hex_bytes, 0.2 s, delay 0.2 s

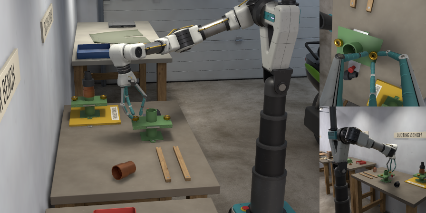R -112 774 2094, 20 98 3, -97 20 11, 35, tips 0 -24 199, 20 12 199, -21 12 200. Camera 1707, 0 33 94, 100 0 0

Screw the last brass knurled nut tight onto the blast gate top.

7FB7FF8088047F12AFCD0800800800800800800800800800
